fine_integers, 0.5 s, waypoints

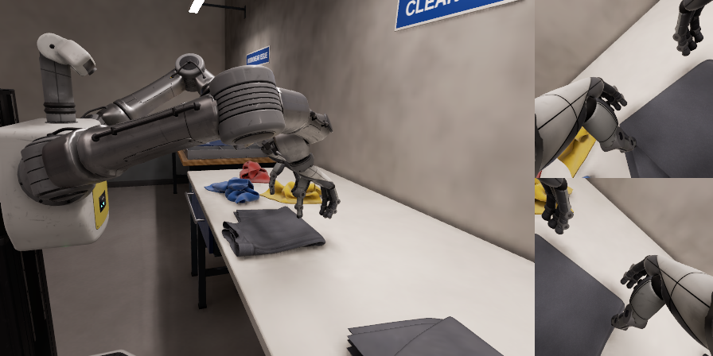R 677 -148 913, -9 -1 -100, 99 8 -9, 65, tips 12 10 134, 25 92 135, 7 91 135, -12 92 132. L 675 51 915, -10 1 -99, -99 9 11, 65, tips 12 -11 134, 25 -92 135, 7 -91 135, -11 -92 131. Base. Camera 260 -918 1227, 33 91 -24, 94 -33 3
67697,-14843,91304,-20846,-22689,981,6506,1193,1018,13427,2481,9150,13544,656,9138,13550,-1176,9214,13158,67509,5114,91467,20665,-22678,-1199,6493,1204,-1052,13372,2478,-9184,13514,656,-9144,13511,-1121,-9230,13144,0,0,0

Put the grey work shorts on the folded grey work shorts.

68363,-13711,90359,-20852,-22719,905,6495,1175,1003,13425,2475,9127,13543,658,9133,13554,-1180,9197,13157,68850,5573,90419,20692,-22692,-1099,6515,1247,-1021,13377,2475,-9199,13515,653,-9213,13514,-1117,-9244,13145,13,-4,2
